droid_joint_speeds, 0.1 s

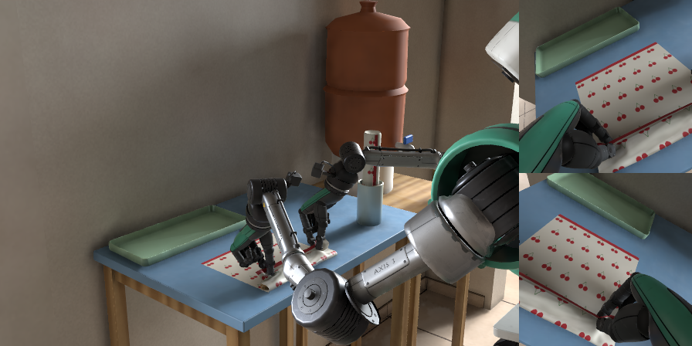R joints 67 31 -65 84 54 -71 53, 582 -71 33, -25 22 -94, 97 1 -25, 0, tips 13 40 125, 17 51 125, 6 44 66, -10 42 59, -22 40 53. L joints 49 23 -37 87 38 -82 40, 580 99 33, -24 -24 -94, -97 -1 25, 0, tips 14 -40 125, 16 -53 126, 6 -44 66, -10 -42 59, -21 -41 53. Torso joints 235. Base. Camera -282 1044 665, 65 -70 -31, -73 -68 -1

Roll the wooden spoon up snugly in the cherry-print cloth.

[0.06, -0.13, 0.02, -0.26, 0.12, -0.07, -0.15, 1.00, 0.000, 0.000, 0.000, 0.000, 0.000, 0.000, 0.000, 0.000, 0.000, 0.000, 0.000, 0.000, 0.000, 0.000, 0.000, 0.11, -0.08, 0.00, -0.23, 0.08, -0.10, -0.08, 1.00, 0.000, 0.000, 0.000, 0.000, 0.000, 0.000, 0.000, 0.000, 0.000, 0.000, 0.000, 0.000, 0.000, 0.000, 0.000, 0.000, 0.000, 0.000, 0.00]
